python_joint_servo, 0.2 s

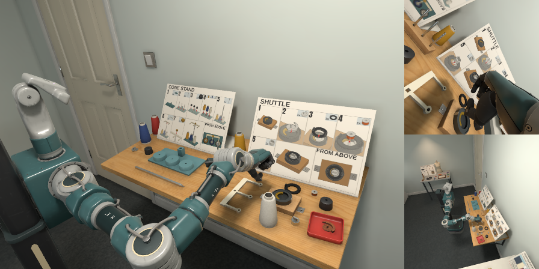R joints 96 89 -88 104 72 -41 0, 568 -438 102, 40 -22 -89, 89 32 32, 5, tips 17 32 106, 18 62 108, 6 44 74, -10 40 66, -21 39 59. Torso joints 520. Base. Camera -57 -882 664, 57 68 -46, 73 -68 -10
arm.servo_j([1.672, 1.547, -1.531, 1.822, 1.263, -0.721, 0.002])
arm.gripper.move(0.005)
arm.move_thumb(0.017, 0.032, 0.106)
arm.move_index(0.018, 0.062, 0.108)
arm.move_middle(0.006, 0.044, 0.074)
arm.move_ring(-0.010, 0.040, 0.066)
arm.move_little(-0.021, 0.039, 0.059)
torso.move(0.520)
base.move(0.000, 0.000, 0.000)

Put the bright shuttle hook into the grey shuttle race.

arm.servo_j([1.643, 1.536, -1.518, 1.933, 1.253, -0.665, -0.057])
arm.gripper.move(0.006)
arm.move_index(0.018, 0.061, 0.108)
